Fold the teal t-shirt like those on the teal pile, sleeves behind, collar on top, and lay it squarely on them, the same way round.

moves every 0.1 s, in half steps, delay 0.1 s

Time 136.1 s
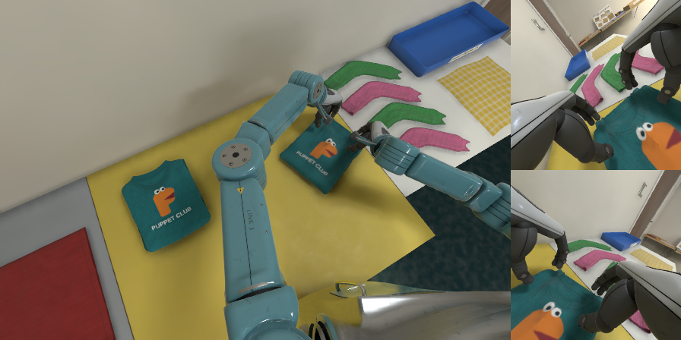C567 R578660341473593524562498578049t515515625i521579626m504579626e641628280 L557660361509599491425501434048t515485624i521422625m504421626e494601292

R500522500502500498500 L498522500
R500522500503500496500 L500522500502500498500
R500524500503500496500 L500524500
R500524500502500498500 L498526500
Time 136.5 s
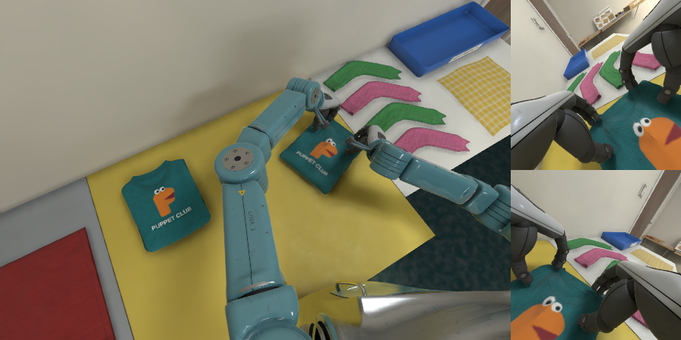C567 R578665341475593526562495578049t515515625i521579626m504579626e641629279 L557665361510599492425502434048t515485624i521422625m504421626e495604291

R500524500502500498500 L498524500500500498500
R500522500502500498500 L500522498
R500518500502500498500 L500518500
R500516500502500498500 L500516500
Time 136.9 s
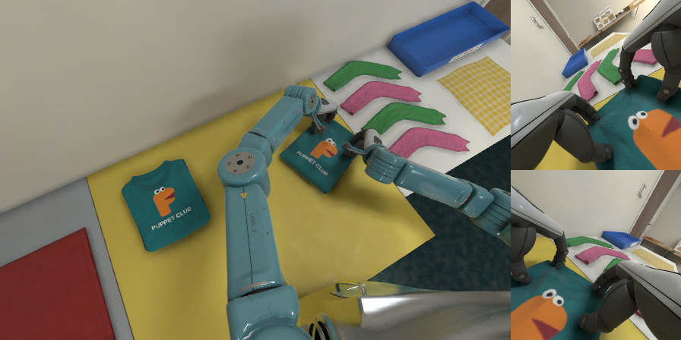C567 R578669341476593527562493578049t515515625i521579626m504579626e641630278 L557669361511599493425503434048t515485624i521422625m504421626e496606290

R500514500 L500516500502500500500
R500512500 L500514500
R500510500
hold
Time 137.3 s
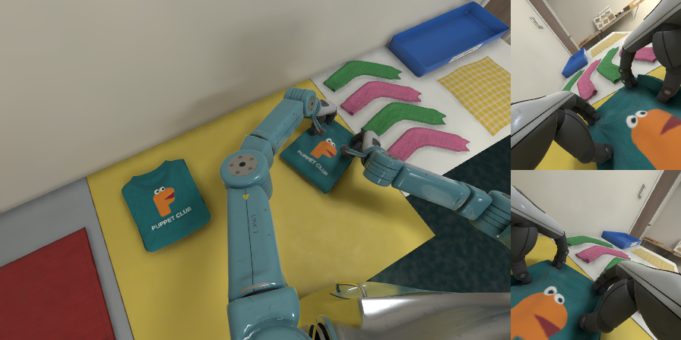C567 R578670341476593528562493578049t516515625i521579626m504579626e641631277 L557670361510599494425504434048t515485624i521422625m504422625e497607290

R500508500500500498500t499500500 Li501499500
hold
hold
Rt498499500 Lm500499500
Rm500500499
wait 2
R498508500t499504500i500496500m500497501 L496510497t500496500i500504500m500504500
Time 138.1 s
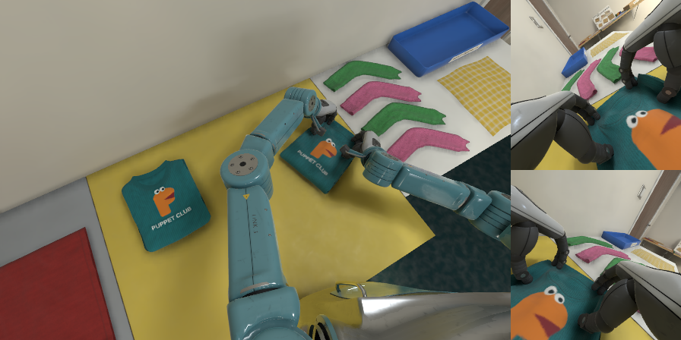C567 R578670341476593528562492578048t516515624i521579626m504579625e641631277 L557670361510599493425503434049t515485624i522421625m504421625e497607290

R496508497t499505500i500495500m500496501 L495510495t500495500i500505500m500505500
R497508495i500494500m500496501 L493510495500500498500m500505500
R497508495t499504500i500494500m500495500 L493508495t500496500i500505500m500505500
R495508495t499504500i500494500m500494500 L495508495t500496500i500505500m500505500
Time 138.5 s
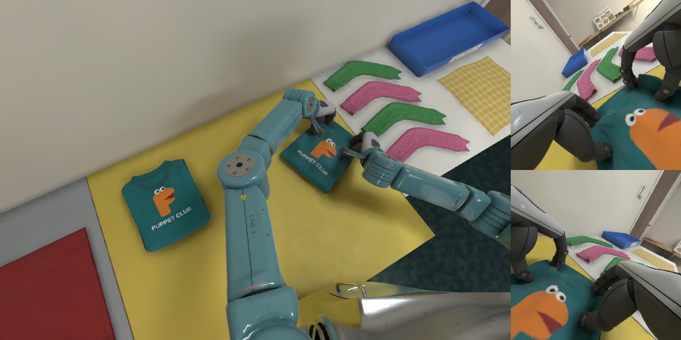C567 R577670340476593528562492578039t516519624i521572626m504575626e640631277 L556670360511599494425504434039t515481624i522426625m504427625e495607289

R495508495t499504500i500494500m500494500 L495510495i500505500m500505500
R495508495t499504500i500494500m500494500 L493510495t500497500i500505500m500505500
R495508495t499504500i500494499m500494499 L493508495t500497500i500505500m500505500
R495508495t499504500i500494500m500493499 L493508495t500497501i500506500m500505500
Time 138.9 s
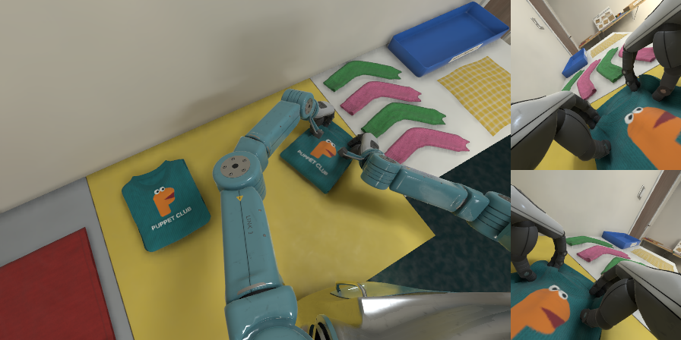C567 R576670339476593528562492578028t516524624i521565626m504570626e639632277 L555670359511599494425504434030t515477624i522431626m504432626e493608289

R497508493t499504500i500494500m500493499 L493508493t500497501i500506500m500506500
R497508493t499504500i500495500 L491508492t500497501i500506500m500506500e486496499
R495508493t499504500i500494500m500494500 L491510494t500495500i499507500m500506500
R495508493t498505500i500494500m500499500 L493510495t500495500i499507500m500506500
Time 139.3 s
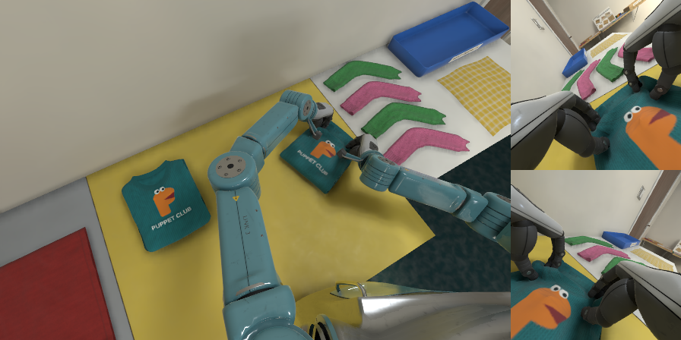C567 R576670338477593529562492578020t517527625i521559626m504567626e639632276 L554670358511599494425504434019t515472625i521437626m504439626e491607289

R495508493t498505500i500493499e500498502 L493510495t500495500i500508499m500506499
Rt498505500i500492499m500500499 Lt500495500i500509499m500507499
Rt498506500i500493499 Lt500494500i500509499m500507499
Rt498507499i500493498 L496510497t500496500i500509499
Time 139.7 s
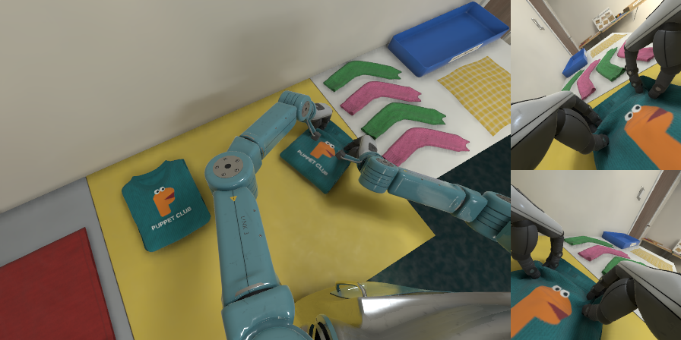C567 R575670337477593529562492578014t517531625i521553626m504568626e639632277 L553670358511599494425505434010t515469625i521443627m504444626e490607289

Rt498508499i500496499 Lt500498499i500504499m500507499
Rt499508498i499493498m500496499 Lt500490497i499509497m500505498
Rt500518494i498487495m500493498 Lt501479493i498515494m501508496
Rt501526489i497480491m500489496 Lt502469489i498519492m501510495
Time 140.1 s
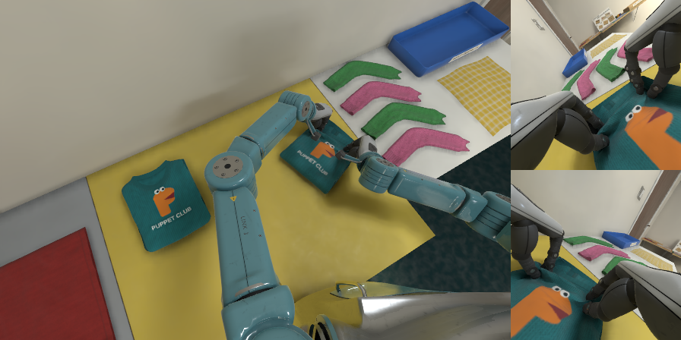C567 R575670337476593529562492578007t516536624i521551626m504565625e639632277 L553670357511599494425505434006t515469625i521449626m504448625e490607288

Rt502527489i498480491 Lt503467488i498518491m501510495
Rt502525489
Li498520491
Ri497480491m500495499 Li497520491
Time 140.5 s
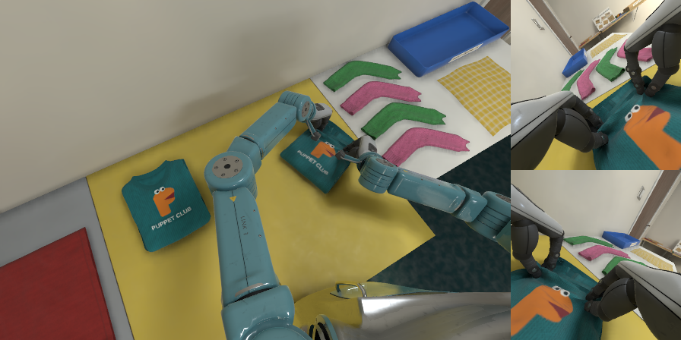C567 R575670337477593529562492578003t516538624i522550626m504560624e639632277 L553670357511599494425504434004t515467625i522447626m504448626e490607288

Rt502525489
Lm500510495
Rt502526489i496480490m500495498
hold
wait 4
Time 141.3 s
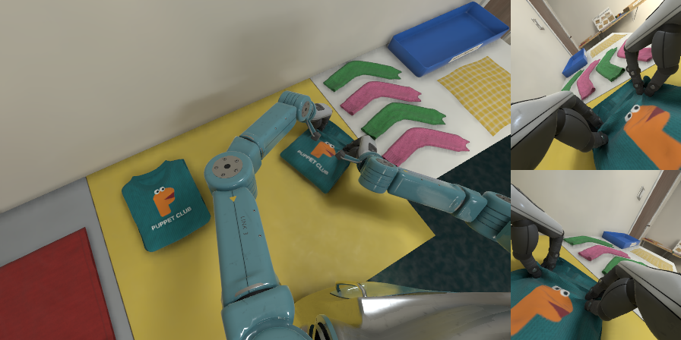C567 R575670337477593529562492578002t516539624i523551626m504560624e639632277 L553670357511599494425504434004t515467625i522447626m503448626e490607288

hold
R502504502502500498500t502522491i496483492m500497499 L498506500503500496500t503473489i497517492m501507496
R501502506505500495500t500503498i498501499m500507501 L500504500505500493500t501492497i499498499m501491500
R503502507507500493500t499480501i499524501m500519502 L500504500506500491500t500518500i498474501m501471501
R503502505510500492500t499469500i500531500m500522501 L502504502508500491500t499528500i497465501m501468500
R503502505510500492500t499468500i499526499m500520500 L504502503508500491500t499532499i498471498m501475499
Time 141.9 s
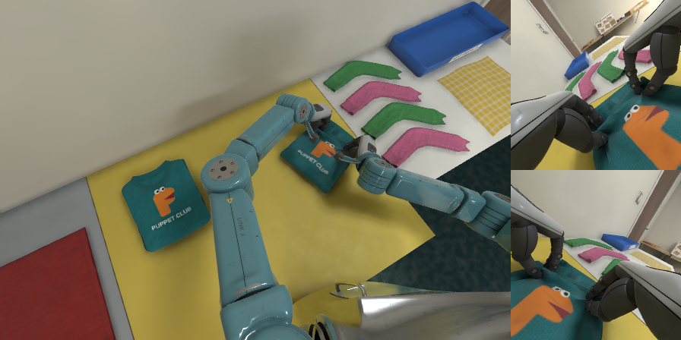C567 R575670338480592533562486578022t516531624i522563627m504573625e638632277 L554669358516599498426511434025t516472625i523434627m504430627e487608287

R502502502507500493500t499472498i499516498m500511499 L502504502508500491500t499527497i498483497m500487498
R502502502507502493500t498479498i499507499m500503500 L500506502508500491500t499520496i498494498m500495499
R504504503508500491500t497484498 L500506502507500493500t499515497i499498500
R504506503t496490499 L502508500t500509499
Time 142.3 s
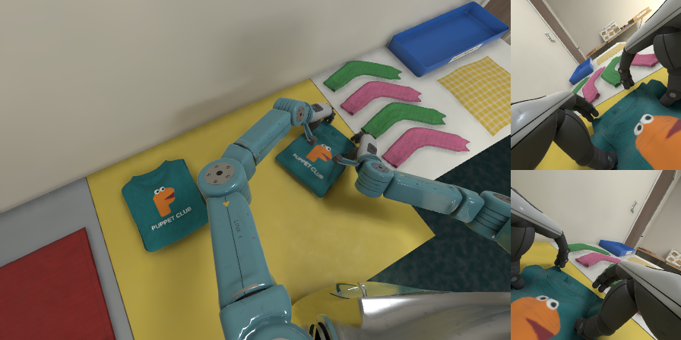C567 R576668339485591540561477576068t518502623i521585625m504586625e638632277 L555668359522597504427519435076t516502622i521411625m504411625e486610286

R504506503t495494500 L502508502t499505500
R503508505t494497500 L504508503500502498500t499502500
R505508505t494499500 L504508503t499499500
R505508505t494501500 L504508503t499497500
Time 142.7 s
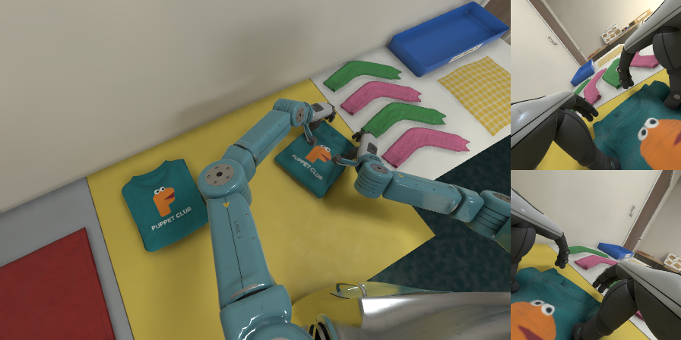C567 R577668340485590540560477576071t517499623i521586625m504586625e638631277 L556668359523597504426520436079t516505622i521411625m504411625e487611286

R507506505t494503500 L503506505t499494501
R507506505t494506500 L505506505t499492501
R507506505t494507500 L507506505t499492500
R507506507t495507500 L505504505t499494500
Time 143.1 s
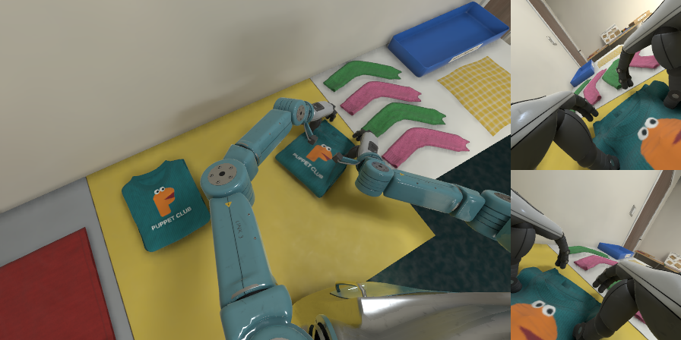C567 R578668341485591540560477576066t515504623i521586625m504586625e638631277 L557668360523597504426520435072t516498623i521411625m504411625e488611286

R509506508t496507500 L505504505t499496500
R509504508t497506500 L505504505t498497500
R507504505t498505500 L506502503t498497500
R505504505 L506502503
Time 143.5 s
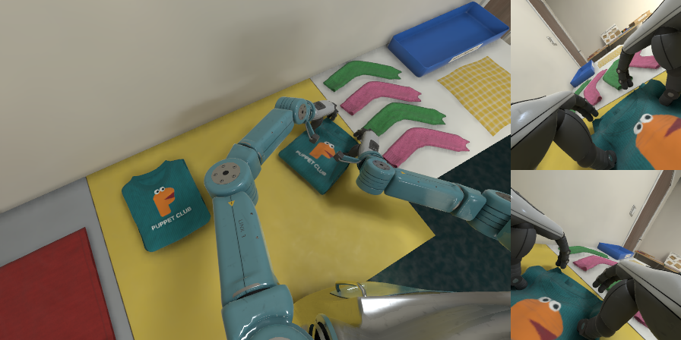C567 R579668342485591540560477576060t513511623i521586625m504586625e639631278 L558668361523597504426520436067t515493623i521411625m504411625e490611287

Rt499501500 L503502505t499498501
Lt500499501
Rt500500501
Rt500499501
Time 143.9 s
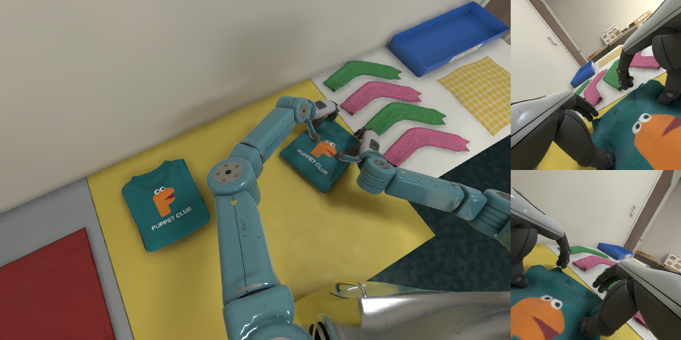C567 R579668342485591540560476576059t514511624i521586625m504586625e639631278 L558668362523597504426520436066t515492624i521411625m504411625e491611287

Lt500500501
Rt500498500 Lt500501500
Rt501498500 Lt500501500
Rt501497500
Lt500502500
Rt500497500
Rt500497500 Lt500502500
Rt500496500 Lt500502500
Lt500503500
hold
R500504500498502498500t500494500i500502500m500502500 L502504500t499505500i500498500m500498500
R501504504491504492500t500490500i500505500m500505500 L504506501499498504500t499511500i500493500m500492500
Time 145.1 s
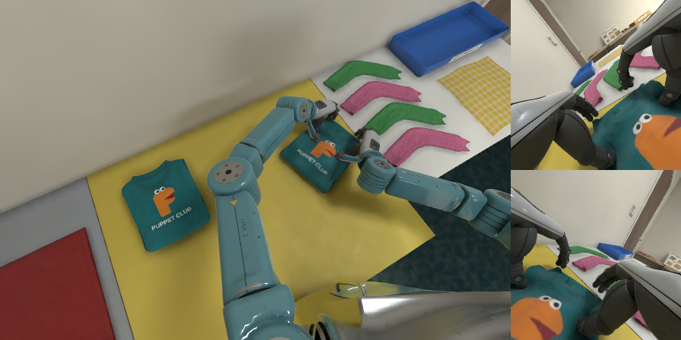C567 R579668342487591539561476576063t516509624i521587625m504587625e639631278 L558668362523597504426520435070t515495624i521410625m504410625e491611287

R505504507485504491500t500490500i500504500m500504500 L507506503500498508500t500514499i500492500m500492500
R505504507487502495500t499490500 L507508505498500510500t500512499
R505506505489500502500 L505508505494500509500t500509499
R503508505489500506500t498495499 L505508505492500509500
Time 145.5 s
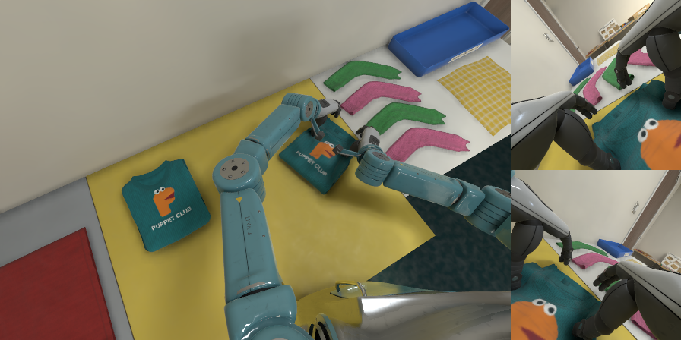C567 R580668344489594532561482577074t517501625i521590625m504590625e637629279 L560668363517598502426515435089t515507624i521403625m504403625e495608289

R504510503489500506500e505494505 L505510505492500511500
R504510503488500508500t497498499 L505510505492500511500t500501500
R504508503488500508500t497499500 L503508505492500511500t500499500
R502508502488500510500t497500500 L502508502492500509500t500497500
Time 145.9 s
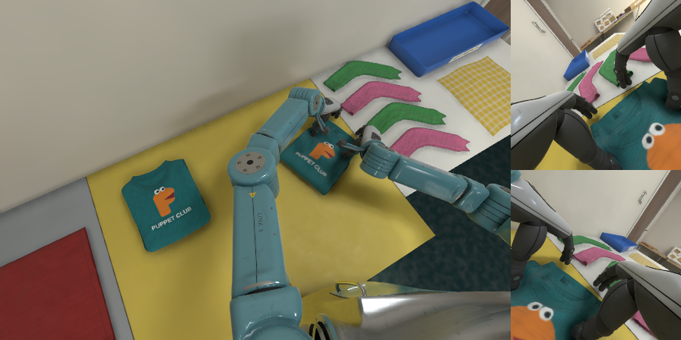C567 R580669344482596522562493578075t516499624i521590625m504590625e639628280 L560670363509599495425503434091t515509624i521403625m504403625e502606291

R502508502488500508500t497502500 L502508502492500509500t500497500
R502508500491500506500t497502500 L502506502495500507500t500496500
R502506502493500507500t497502500 L502504500495500505500t500496501
R502506502495500505500t497502500 L500504500495500505500t499495501
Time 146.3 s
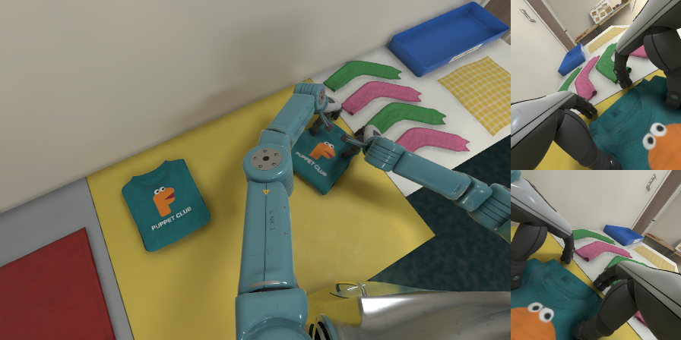C567 R580670344477596516562502578074t515501624i521590625m504590625e639628280 L560671363504599491425497434089t516507623i521403625m504403625e509604292

R504504501496500501500t498502500 L502504502
Rt498503500 L502504502500500502500t499496501
R502504500498500500500
Lm500498501
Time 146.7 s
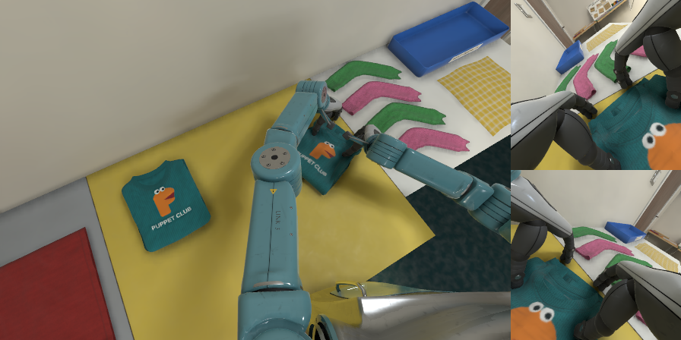C567 R580670344476596514562504578072t514503624i521590625m504590625e639628280 L560671364502599489425495434086t515504624i521403625m504404625e512604292

Rt499502500 Lt499497501
Rt499502500
L500506500m499497500
Rt499502500
Rm499501500
Lm500497500
Rt500502501 Lt500497500
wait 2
Lt499498500
Lt499499500m500497501
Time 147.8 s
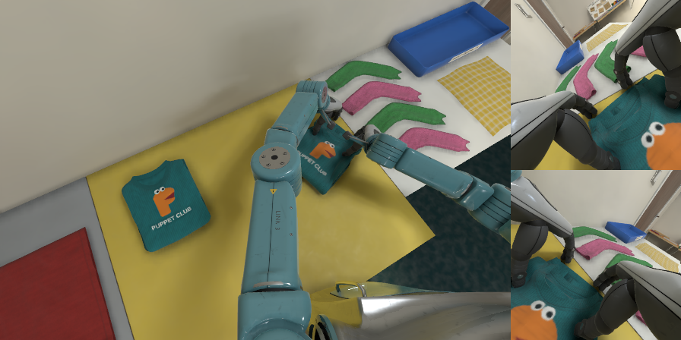C567 R580670344476596514562504578071t515504624i521590625m504590626e639628280 L560671364503599490425495434085t515503624i521403625m504402626e511604292

hold
Rt500501500m500500501
hold
Rt500501499
Lm500497500
Lt499499500
hold
hold
Lt500499500
hold
Rt500500501 Lt499500500
hold
Rm500501500 Lm500498499
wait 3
Rm499501500 Lm500499501
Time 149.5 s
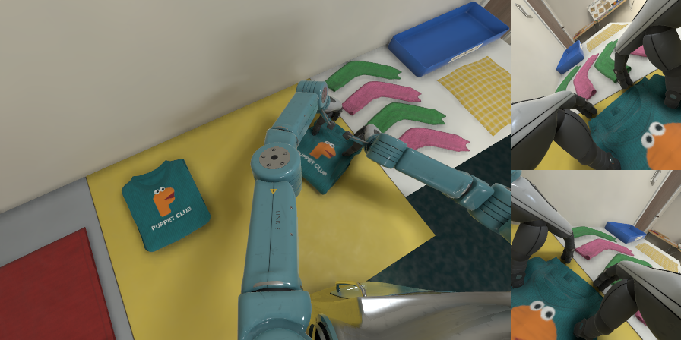C567 R580670344476596514562504578071t515504625i521590625m504590625e639628280 L561671364502599490425495434087t515504624i521403625m504402625e512604292

hold
Rt500500499
hold
hold
hold
Rm500501500
hold
Lt499499500
Lm500499500
Rt499501501
hold
Lm500500501
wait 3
Lt500499501
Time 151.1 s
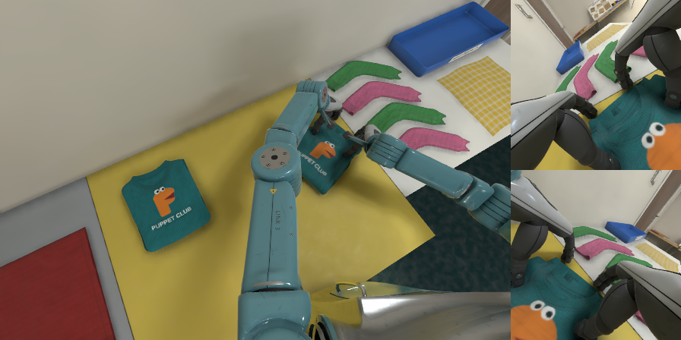C567 R580670344476596514562504578071t515504625i521590625m504590625e639628280 L561671364503599490425495434087t515504624i521403625m504402626e511604292

Rt499500500
hold
Rm500501501
Lt499499500
hold
Rt500500499
Lm500500499
Rm499501500
Lt499499499
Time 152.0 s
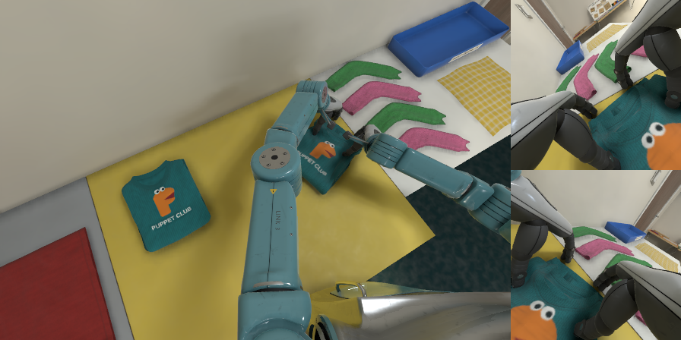C567 R580670344476596514562504578071t515503624i521590625m504590625e639628280 L561671364502599490425495434086t515504625i521403625m504402625e512604292

hold
Lm500501501
Lm500501501
Rt499500501
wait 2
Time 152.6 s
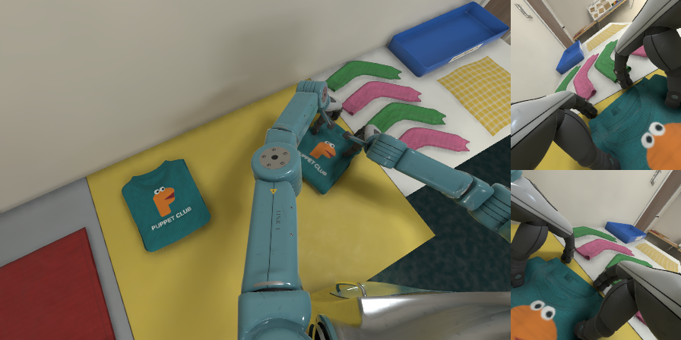C567 R580670344476596514562504578072t515503625i521590625m504590625e639628280 L561671364503599490425495434086t515504624i521403625m504402625e512604292

Lt500499501
Lm500501501
hold
hold
Rm500501501
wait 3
Rt500500499m500502500
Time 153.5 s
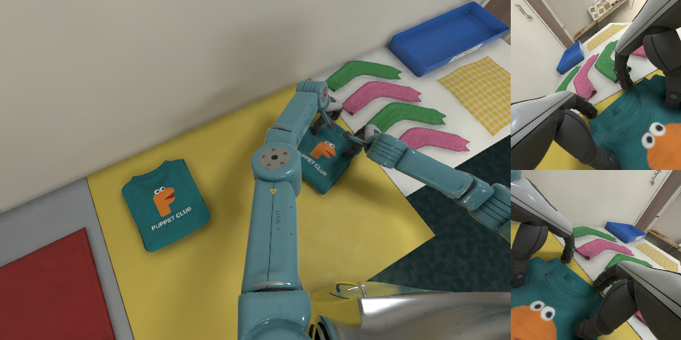C567 R580670344476596514562504578072t515503624i521590625m504590625e639628280 L561671364503599490425495434086t515504624i521403625m504402625e512604292

hold
hold
Lm500501500
hold
Lt499498500
Rt500501501
hold
hold
hold
Rt499500500
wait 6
Rm499502500 Lt499499501
hold
hold
